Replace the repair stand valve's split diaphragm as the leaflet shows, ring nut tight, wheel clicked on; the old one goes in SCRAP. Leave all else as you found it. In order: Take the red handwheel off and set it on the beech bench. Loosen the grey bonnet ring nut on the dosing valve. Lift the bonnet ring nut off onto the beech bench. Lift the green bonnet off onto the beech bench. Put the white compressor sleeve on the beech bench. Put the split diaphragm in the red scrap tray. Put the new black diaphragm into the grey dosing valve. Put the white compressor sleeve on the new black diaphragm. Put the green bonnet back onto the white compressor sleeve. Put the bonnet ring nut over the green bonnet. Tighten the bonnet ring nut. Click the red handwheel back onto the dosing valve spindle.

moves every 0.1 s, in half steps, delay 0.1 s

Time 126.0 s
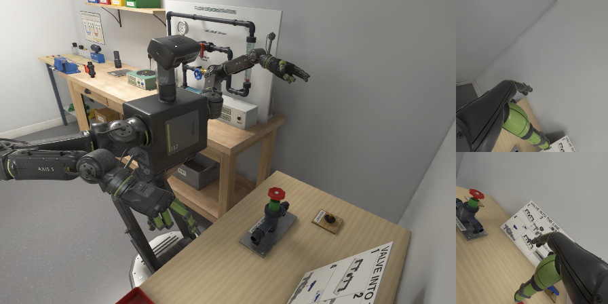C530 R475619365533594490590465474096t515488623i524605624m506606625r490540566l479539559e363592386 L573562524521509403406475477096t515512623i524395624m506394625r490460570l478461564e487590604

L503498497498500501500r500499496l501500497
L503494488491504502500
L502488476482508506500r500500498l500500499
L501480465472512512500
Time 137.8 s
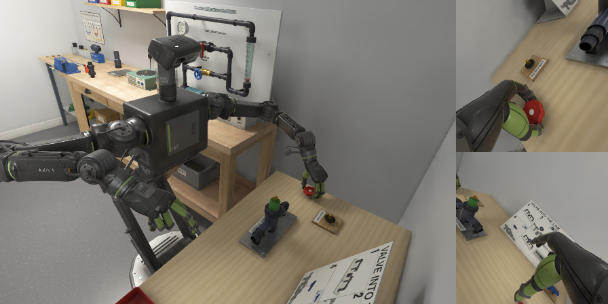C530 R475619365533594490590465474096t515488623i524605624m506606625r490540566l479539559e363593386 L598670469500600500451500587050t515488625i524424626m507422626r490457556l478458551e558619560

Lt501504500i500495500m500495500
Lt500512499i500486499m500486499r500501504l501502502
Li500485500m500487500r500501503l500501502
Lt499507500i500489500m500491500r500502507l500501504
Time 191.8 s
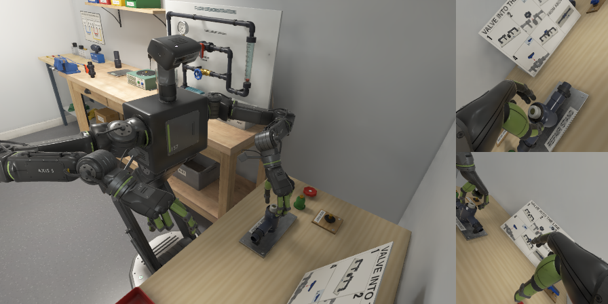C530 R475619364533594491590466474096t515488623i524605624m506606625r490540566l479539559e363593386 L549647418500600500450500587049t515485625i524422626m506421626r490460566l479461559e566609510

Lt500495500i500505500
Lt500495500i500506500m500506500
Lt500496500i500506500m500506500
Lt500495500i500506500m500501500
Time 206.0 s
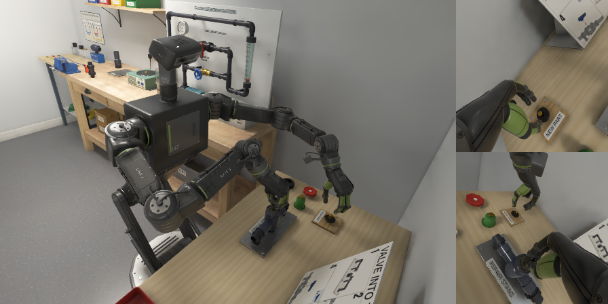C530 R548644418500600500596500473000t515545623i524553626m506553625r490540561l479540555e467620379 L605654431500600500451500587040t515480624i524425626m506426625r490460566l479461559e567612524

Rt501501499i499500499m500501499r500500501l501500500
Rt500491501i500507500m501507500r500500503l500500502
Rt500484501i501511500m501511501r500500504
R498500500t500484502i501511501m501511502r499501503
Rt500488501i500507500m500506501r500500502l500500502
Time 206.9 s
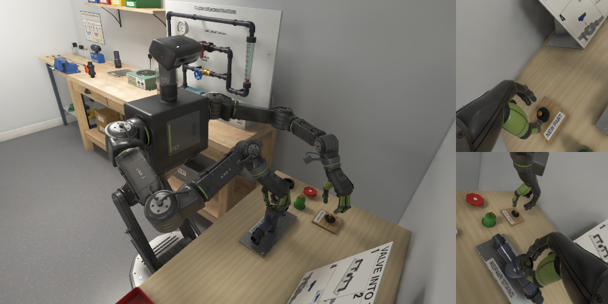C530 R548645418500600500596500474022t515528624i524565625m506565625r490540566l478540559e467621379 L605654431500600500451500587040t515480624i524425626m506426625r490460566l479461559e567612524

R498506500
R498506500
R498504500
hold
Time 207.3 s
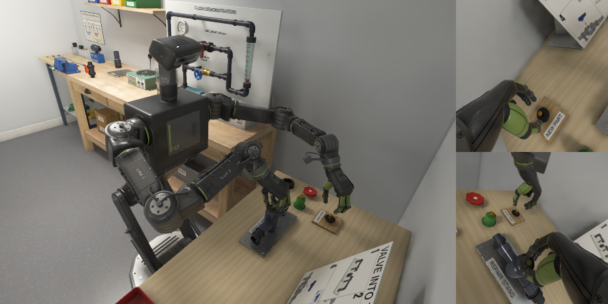C530 R548646418500600500596500474022t515528624i524565625m506565625r490540566l478540559e467621379 L605654431500600500451500587040t515480624i524425626m506426625r490460566l479461559e567612524

hold
Rt500501500m500499500
Rt500505500i500496500m500495500
hold
Rt500505500m500495500
Rt500505500i500496500m500495500
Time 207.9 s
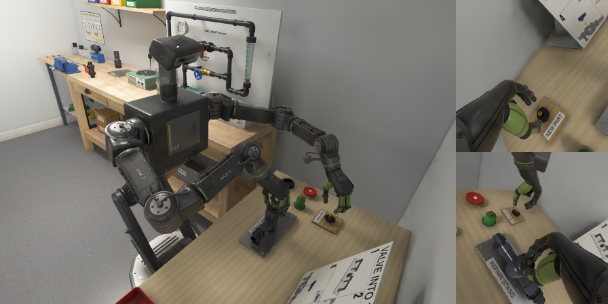C530 R549646418500600500596500474015t515532624i524562625m506561626r490540566l478540559e467622379 L605654431500600500451500587040t515480624i524425626m506426625r490460566l479461559e567612524

Rt500504500i500496500m500495500
Rt500504500i500496500m500494500
Ri500496500m500497500
Rt500500499i500496500m500500499
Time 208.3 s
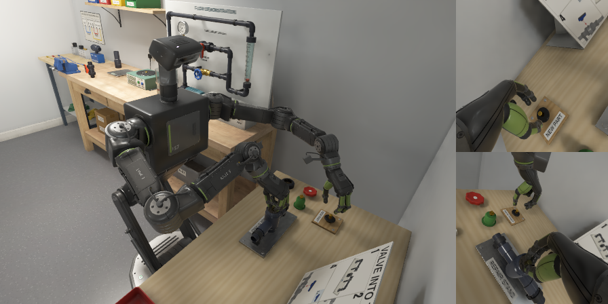C530 R549646418500600500596500473006t515536625i524558625m506556626r490540566l478540559e467622379 L605654431500600500451500587040t515480624i524425626m506426625r490460566l479461559e567612524

Rt500505498i500499499m500497498
Rt501509497i499498498m500495497r500501498l501500499
Rr500500497l501500497
hold
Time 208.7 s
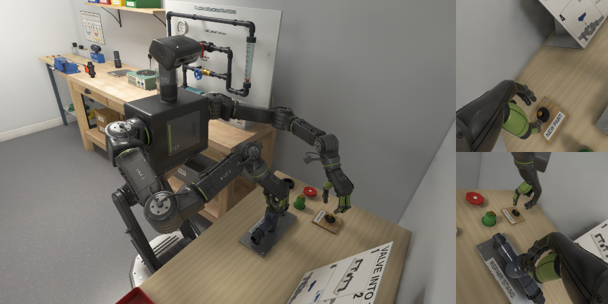C530 R549647418500600500596500474004t515537624i524557625m507555625r490540565l479540559e467622379 L605654431500600500451500587040t515480624i524425626m506426625r490460566l479461559e567612524

Rt500507498i499497499r500500497
Rr500500497l500500498
Rl500500498
Rr500500497l500501498
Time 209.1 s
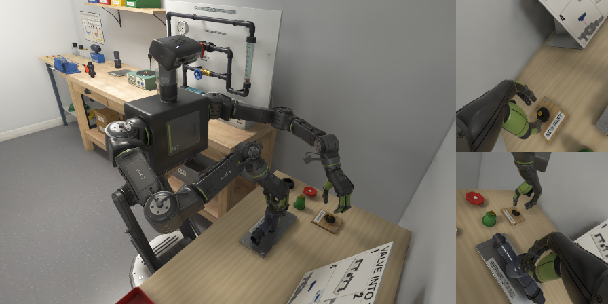C530 R548647418500600500596500474004t516537624i523558625m507555625r491540561l479540555e467622379 L605654431500600500451500587040t515480624i524425626m506426625r490460566l479461559e567612524

hold
R496486499r500501497l500501498
R494466499
R477458484498504500500
R454464464497510497500r499501499l500501499
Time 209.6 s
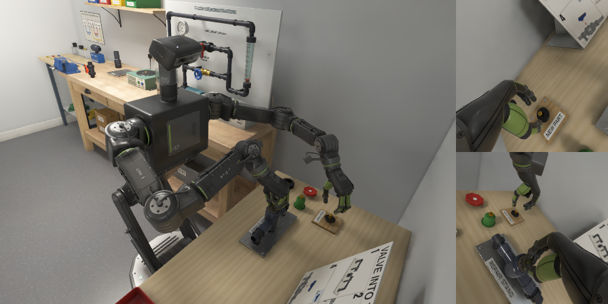C530 R548643418500600500596500473004t516537624i523558625m507555625r491541558l479541553e467620379 L605654431500600500451500587040t515480624i524425626m506426625r490460566l479461559e567612524

R432480444497516495500
R422496435497520495500e424502456
R418504432495520495500t500508497i499496499r500501499l500500499
R418506432495520495500t500510497m499495498
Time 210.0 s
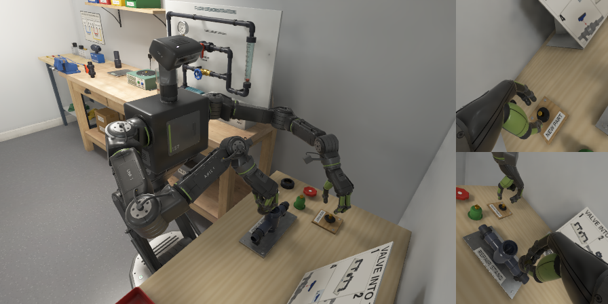C530 R536639407503600497593496463004t516537624i523558625m507555625r490542557l478542552e455619371 L605654431500600500451500587040t515480624i524425626m506426625r490460566l479461559e567612524

R420506434497518497500t500511497i499495499m499494498r500501499
R420506434497518497500t500510497r500501499
R420506432495520495500t500508497m500495498
R418506432495520495500t500506498i500496499m500496498
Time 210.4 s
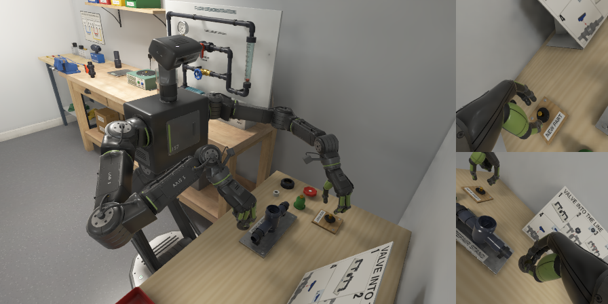C530 R519641392506600494586491450003t516538624i523558625m506555626r490543556l478542551e435621365 L605654431500600500451500587040t515480624i524425626m506426625r490460566l479461559e567612524

R418506432495520497500e395486492
R420506432495520497500
R422506435495520495500
R420506434495520495500
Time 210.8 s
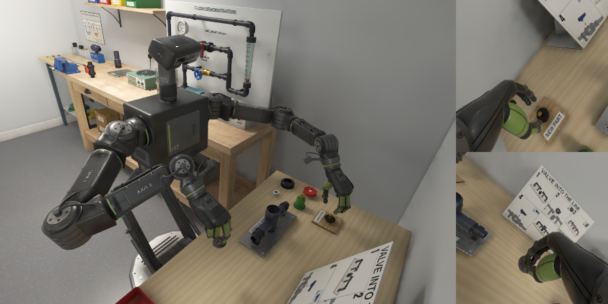C530 R501642377509599488577486438004t516537624i524557625m506555625r490543556l478542551e412618363 L605654431500600500451500587040t515480624i524425626m506426625r490460566l479461559e567612524

R420506434495520495500
R420506434495520495500
R420504434495520495500
R422504435497518497500
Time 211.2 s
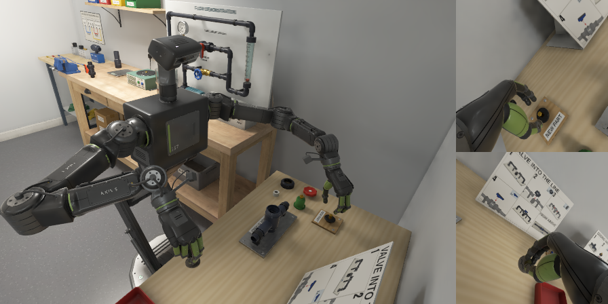C530 R484644362511598483566480428004t516537624i524557625m506555625r490543556l478542551e388612368 L605654431500600500451500587040t515480624i524425626m506426625r490460566l479461559e567612523

R422506435497518495500
R422506435495520495500
R422506435495520495500
R422506435495520495500
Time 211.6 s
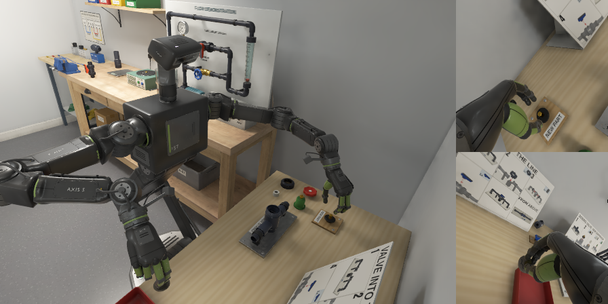C530 R467646347512597479555476420004t516537624i524557625m506555625r490543556l478542551e370599378 L605654431500600500451500587040t515480624i524425626m506426625r490460566l479461559e567612523

R430504443495518495500e464468538
R445502457497514497500
R467500475498508500500
R486500490498504500500
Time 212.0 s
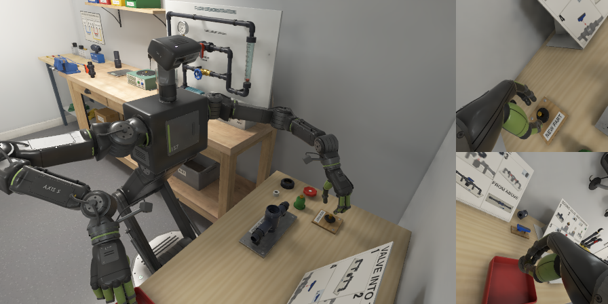C530 R452647334513596475543472414004t516537624i524557625m506555625r490543556l478542551e362592386 L605654431500600500451500587040t515480624i524425626m506426625r490460566l479461559e567612523

hold
hold
hold
hold
R501496504
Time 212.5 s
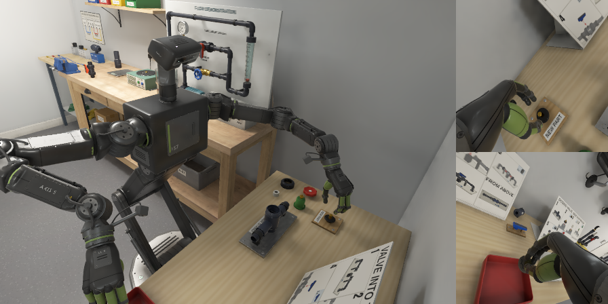C530 R450647332513596474541471414004t516537624i524557625m506555625r490543556l478542551e362591387 L605654431500600500451500587040t515480624i524425626m506426625r490460566l479461559e567612523

R503496505
R503496505t499507498m500497499
hold
hold
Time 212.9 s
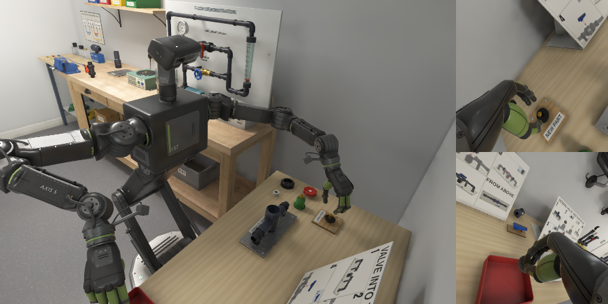C530 R451647333513596474541471414004t515537624i524557625m506555626r490543556l478542551e362591387 L605654431500600500451500587040t515480624i524425626m506426625r490460566l479461559e567612523

R500522508
R500546515
R500566515
R499572512
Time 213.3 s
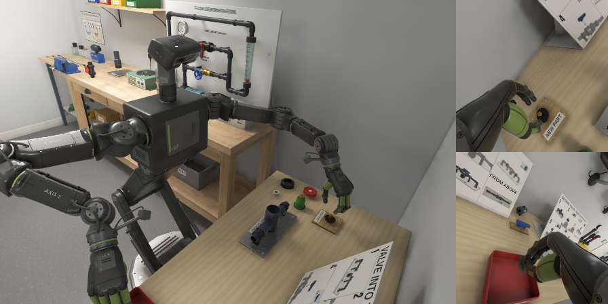C530 R451654334513596474541471414004t515537624i524557625m507555626r490543556l478542551e363592386 L605654431500600500451500587040t515480624i524425626m506426625r490460566l479461559e567612523

R498560508
R499540504
R499518504500500500500
hold
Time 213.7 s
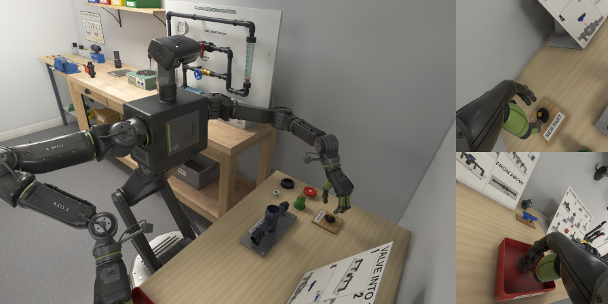C530 R451666335513596474542471414004t515537624i524557625m507555626r490543556l478542551e365595383 L605654431500600500451500587040t515480624i524425626m506426625r490460566l479461559e567612523

hold
R500496502
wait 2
Rt500503499i499498499m500498499 Lt500496500i500506500m500505500
Rt501500500i500499500m500499500
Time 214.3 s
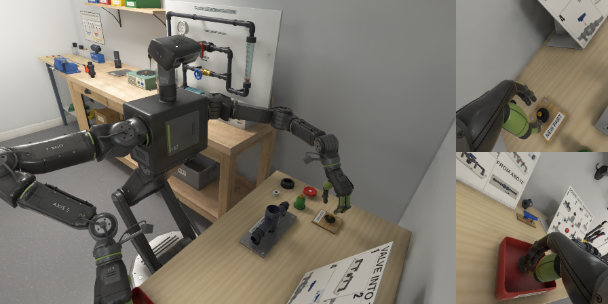C530 R451666335513596474542471414004t515537624i524557625m507555626r490543556l478542551e365596383 L605654431500600500451500587040t515480624i524425626m506426625r490460566l479461559e567612523

Rt500498500i500502500m500502500 Lt500496500m500505500
Rt500496500i500505500m500505500 Lt500501500m501500500
Rt499490500i501511500m500513500r500499502l500499501 Lt500496499i500503499m500502499r500500499
Rt500488500i500512500m500514499r500497503l500500503 Lt500498500i500501500m500501500r500500501
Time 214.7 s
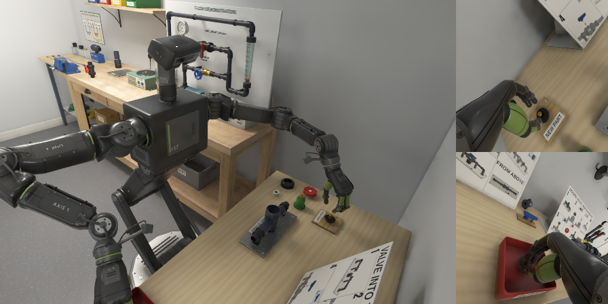C530 R451666335513596474542471414010t515534624i524560625m507558626r490543556l478542551e365596383 L605654431500600500451500587032t515477624i524431626m506431625r490460566l479461559e567612523

Rt500492500i500507500m500509499r500498506l500499503 Lt500497500i500502500m500502500r500500499
Rr500499504l501498506 Lt500494499i500503499m500503499r500500498l500500498
Lt500500501i500499500m500499500r500499500l500500501
Rr500501504l500500503 Lm500499500r500500501l500500501
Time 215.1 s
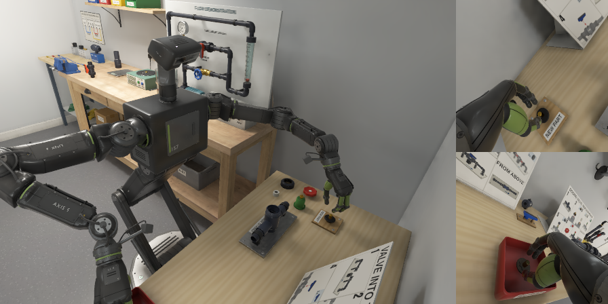C530 R451666335513596474542471414030t515525624i524569625m507570625r490540561l478540556e365596383 L605654431500600500451500587023t515472623i524434625m506433624r490460565l479461558e567612523

R500486502l500500502 L501506502t500503501m500498501
R500466502r500500502 L504522501
R501444504500498500500r500500502 L506534501
R504424507500496500500r500499501l501500501 L506540501
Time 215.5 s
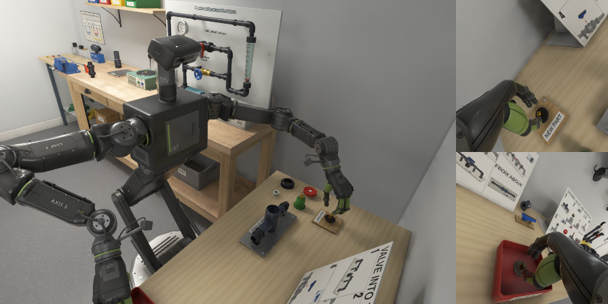C530 R451662335513596474542471414030t515524624i524569625m507570625r490541565l478539559e365595383 L605658431500600500451500587028t515475625i524432625m506431625r490460566l478461560e567613523

R511416515500488500500 L506536501
R520422528499478498500 L503530503e499508498
R528434536499470498500 L501518502
R531446539499466498500
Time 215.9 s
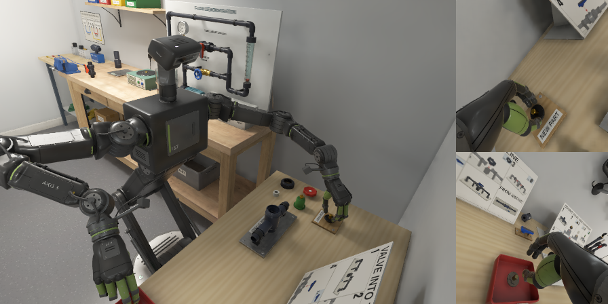C530 R454645339516595475551470420030t515524624i524569625m507570625r490540566l479539559e361589388 L606665431500600501451499587028t515475625i524432625m506431625r490460566l478461560e567616522

R531454539499464498500
R531458541499464498500e493492511
R529458540499466498500
R529456538499466498500
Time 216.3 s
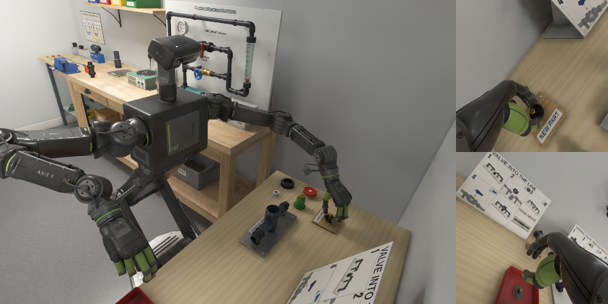C530 R462636348524595479570469436030t515524624i524569625m507570625r490540566l479539560e359586391 L606666431500600500451500587028t515475625i524432625m506431625r490460566l478461560e567616522

R529456538499466498500
R531458539499466498500
R531460539499466498500
R530460536499468498500
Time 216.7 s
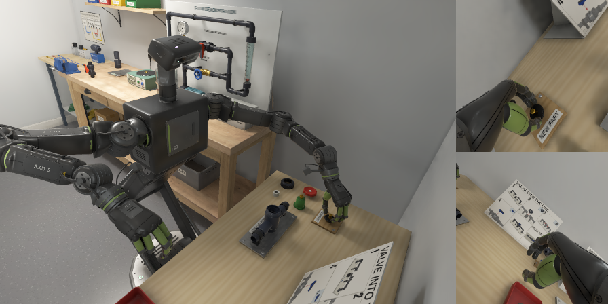C530 R469627356529594485584467457030t515524624i524569625m507570625r490540566l479539560e360584391 L606666431500600500451500587028t515475625i524432625m506431625r490460566l478461560e567616522

R525464531499472498500
R520472526500478498500
R512482517500486500500
R504490509
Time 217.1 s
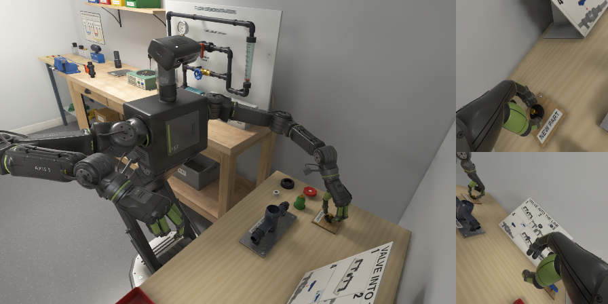C530 R474620362533594491590466473030t515524624i524569625m507570625r490540566l479539560e362587388 L606666431500600500451500587028t515475625i524432625m506431625r490460566l478461560e567616522

R499496504500498500500
R499498504
hold
hold
L501498502
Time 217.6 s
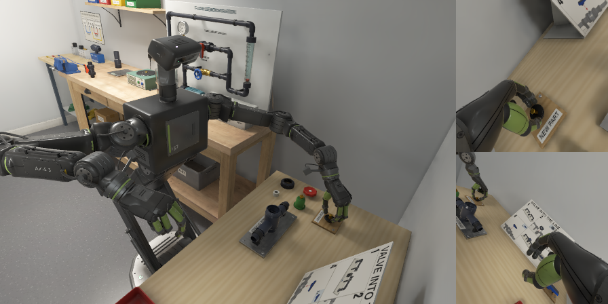C530 R474620363533594491591466475030t515524624i524569625m507570625r490540566l479539560e362588387 L606666431500600500451500587028t515475625i524432625m506431625r490460566l478461560e567616522

R498500501
L501498502
hold
R500498502
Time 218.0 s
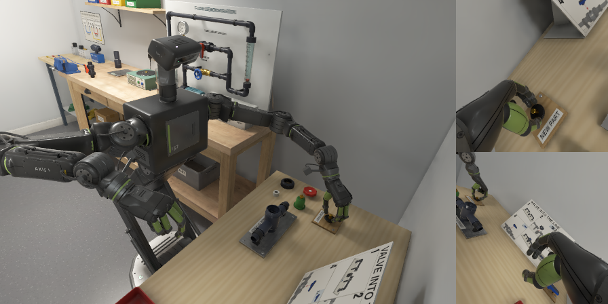C530 R474620363533594491591466475030t515524624i524569625m507570625r490540566l479539560e362588387 L607666431500600500451500587028t515475625i524432625m506431625r490460566l478461560e567616522

hold
Lt500494500i500505500m500505500
hold
Lt500494500i500506500m500505500
Lt500495500i500506500m500505500
Lt500496500i500505500m500505500
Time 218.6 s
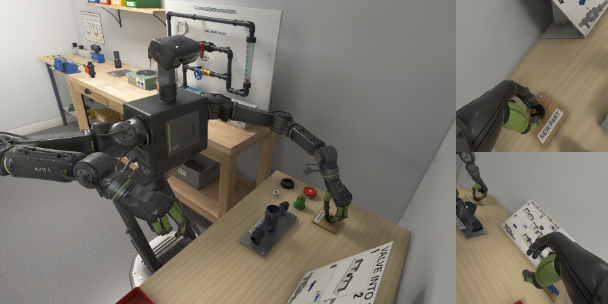C530 R474620362533594491591466475030t515524624i524569625m507570625r490540566l479539560e362588387 L607666431500600500451500587018t515469625i524437626m506436625r490460566l478461560e567616522

Lt500495500i500506500m500505500
Lt500495500i500506500m500505500
Lt500495500i500506500m500505500
Lt499500500i500506500m500501500
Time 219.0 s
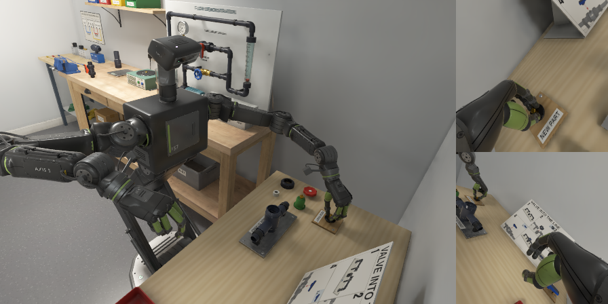C530 R474620362533594491591466475030t515524624i524569625m507570625r490540566l479539560e362588387 L607666431500600500451500587007t515464625i524443626m506442626r490460566l478461560e567616522

Lt500496498i499502499m500502499
Lt501491497i499503498m500504498r500500498l501500498
Lt501488496m500505497r500500497
Lt501491498m500504498l501500497
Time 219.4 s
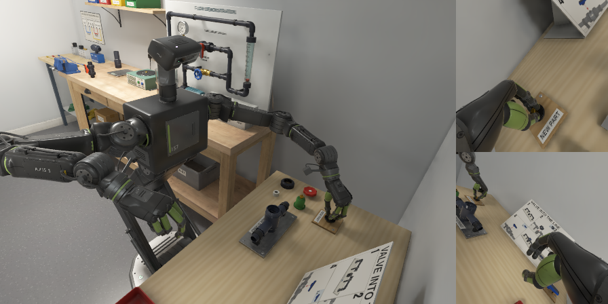C530 R474620362533594491591466475030t515524624i524569625m507570625r490540566l479539560e362588387 L607666431500600500451500587004t515464624i524446626m506443626r490460566l479461560e567616522

Lr500500497l501500497
Lt500493498r500500497
Lr500500497l500500498
Lr500500497l500500498
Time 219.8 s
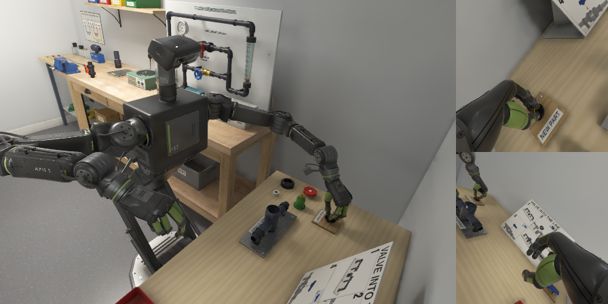C530 R474620362533594491591466475030t515524624i524569625m507570625r490540566l479539560e362588387 L607666431500600500451500587003t516462625i524446625m507442625r490460562l479461556e567616522

L500496502t500492497m499505498l500500498
L500486502r500499497l500499498
L500472502l500499498
L499464504i499504498m500506497
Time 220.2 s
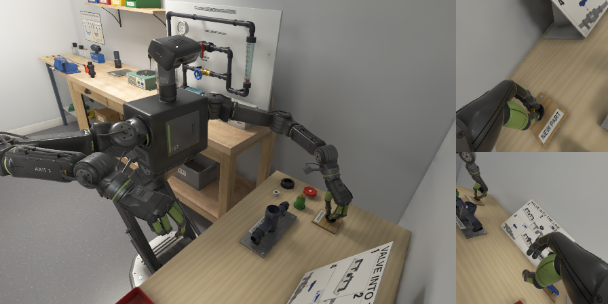C530 R474620362533594491591466475030t515524624i524569625m507570625r490540566l479539560e362588387 L607664431500600500451500587003t516462624i524446625m506442626r490460558l479460553e567616522

L499462504r499499498l500499499
L498476501t500492497l500499499
L498490501i499503499
Lr500498499l500499499
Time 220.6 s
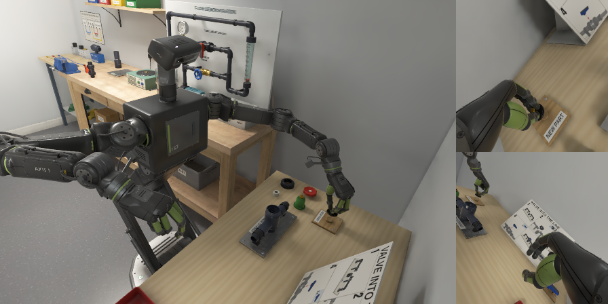C530 R474620363533594491591466475030t515524624i524569625m507570625r490540566l479539560e362588387 L607658431500600500450500587003t515462624i524447625m506443625r490459556l478459552e567613522

hold
L500494502t500491497
L494472500
L480448497t500490497m500506497
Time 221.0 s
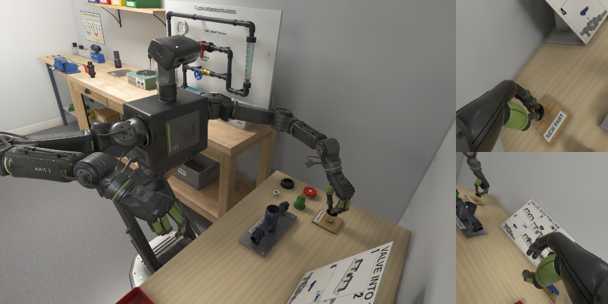C530 R474620362533594491591466475030t515524624i524569625m507570625r490540566l479539560e362588387 L607657431500600500450500587003t516462624i524446625m506443625r490457556l478458551e567613522

L450444494
L423452487e502474509
L409462483
L405468482
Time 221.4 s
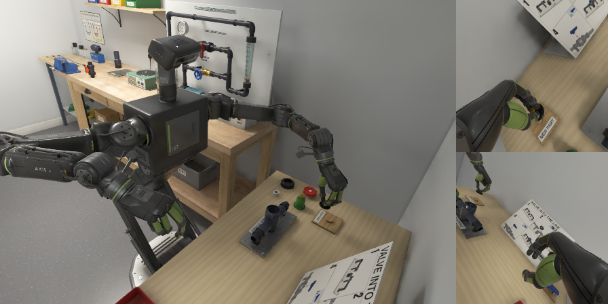C530 R474620363533594491591466475030t515524624i524569625m507570625r490540566l479539560e362588387 L594647428500600500451500587002t516462624i524446625m506442625r490457556l478458551e568609523

L402472481
L402472481
L402476481
L402480481
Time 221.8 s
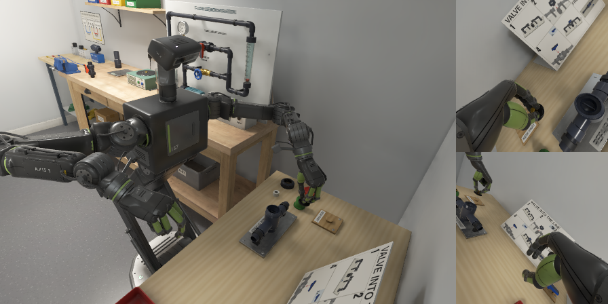C530 R474620362533594491591466475030t515524624i524569625m507570625r490540566l479539560e362588387 L573641423500600500450500587002t516462624i524446625m506442625r490457556l478458551e568606521

L404488482
L409496483e495492462
L433508489e495494470
Re500506498 L458514494
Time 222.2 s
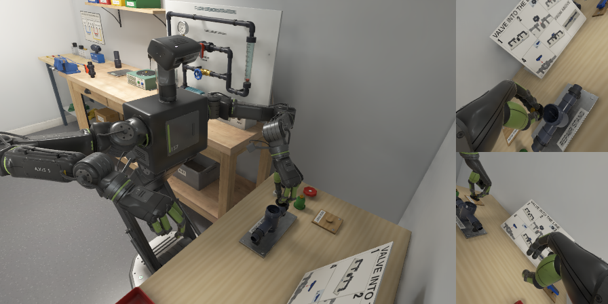C530 R474620362533594491591466475030t515524624i524569625m507570625r490540566l479539560e362588387 L553639419500600500450500587002t516462624i524446625m506442625r490457556l478458551e567604513

L480510499
hold
hold
hold
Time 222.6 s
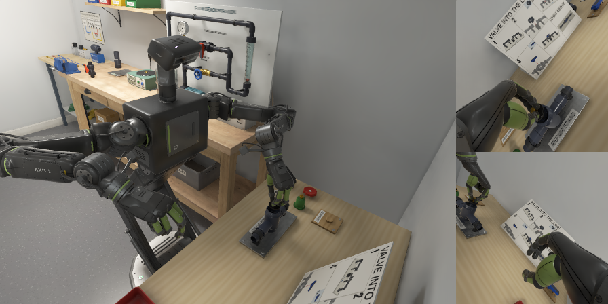C530 R474620362533594491591466475030t515524624i524569625m507570625r490540566l479539560e362588387 L549641418500600500450500587002t516462624i524446625m506442625r490457556l478458551e566605510

L498510501
L495522503
L495522503
L499516504
L502508500
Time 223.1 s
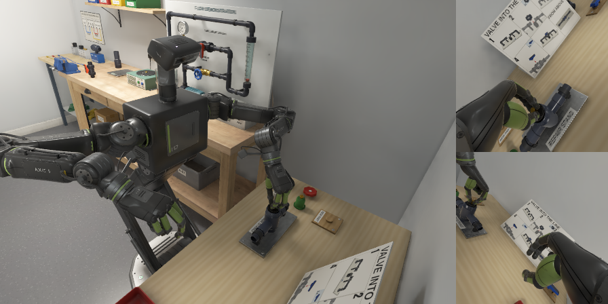C530 R474620362533594491591466475030t515524624i524569625m507570625r490540566l479539560e362588387 L549645418500600500450500587002t516462624i524446625m506442625r490457556l478458551e566607510

hold
L501500502
L503500505
L500500506
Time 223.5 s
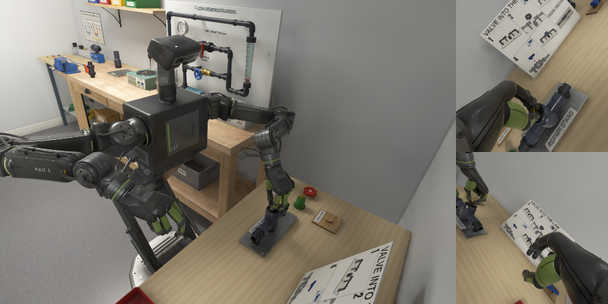C530 R474620363533594491591466475030t515524624i524569625m507570625r490540566l479539560e362588387 L549646418500600500450500587003t515462624i524447625m506443625r490457556l478458551e566607510

L499500506
L497500505
L495500503
L496500501
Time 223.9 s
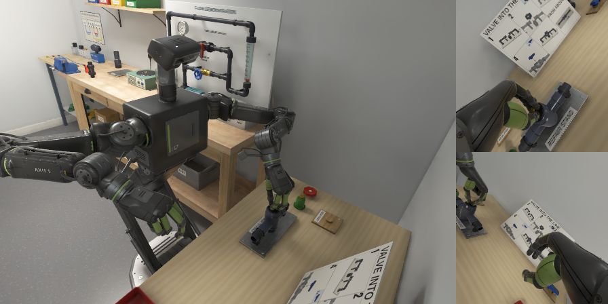C530 R474620362533594491591466475030t515524624i524569625m507570625r490540566l479539560e362588387 L549646418500600500450500587002t515462624i524447625m506442625r490457556l478458551e566608511

L496502499
L497502497
L499502498
L500502498
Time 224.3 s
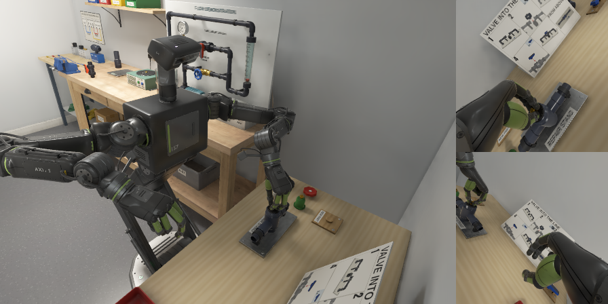C530 R474620363533594491591466475030t515524624i524569625m507570625r490540566l479539560e362588387 L549646418500600500450500587002t515462624i524447625m506443625r490457556l478458551e566608510

L502502499
L502502500
L500502502i500501500
L498506501
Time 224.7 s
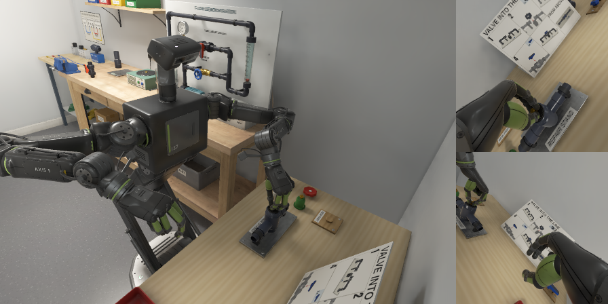C530 R474620363533594491591466475030t515524624i524569625m507570625r490540566l479539560e362588387 L549646418500600500450500587002t515463624i523447625m506443625r490457556l478458551e566608510

L498510501
L498510501
hold
hold
